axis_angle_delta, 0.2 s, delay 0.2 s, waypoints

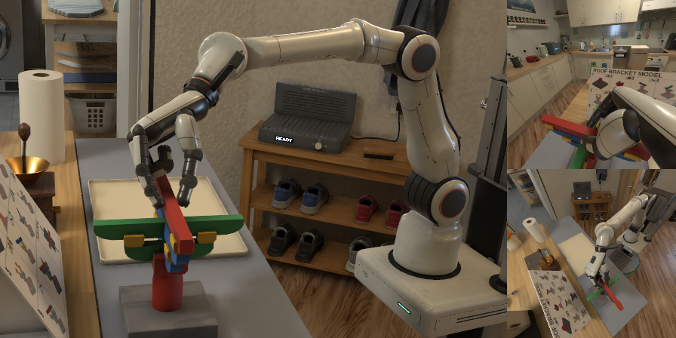R 759 164 227, 6 60 -80, 99 -11 -1, 8, tips 23 46 177, 23 86 179, 10 64 89, -15 60 80, -31 60 72. Base. Camera 1127 1222 709, -41 -84 -35, -91 41 7

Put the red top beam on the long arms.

position: 0.0 0.0 0.0; rotation: 0.12 -0.09 -0.99 0.5; gripper: 1.5; thumb: -0.1 -0.8 0.0; index: -0.1 0.9 -0.1; middle: 0.0 -0.2 0.6; ring: 0.0 0.0 0.4; little: 0.1 -0.3 0.3
base: 0.0 0.1 0.0
